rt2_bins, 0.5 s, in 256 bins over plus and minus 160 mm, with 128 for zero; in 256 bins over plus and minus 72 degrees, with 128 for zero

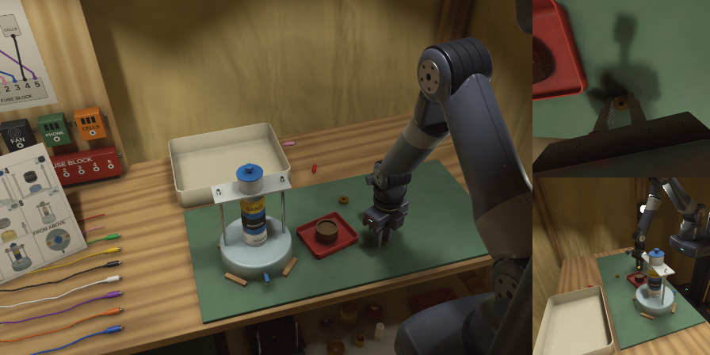R 471 44 826, 1 0 -100, 37 -93 0, 25. Base. Camera -299 498 1761, 75 -16 -64, -24 -97 -5

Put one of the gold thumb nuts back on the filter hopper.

0 130 133 150 128 128 151 210 128 128 128
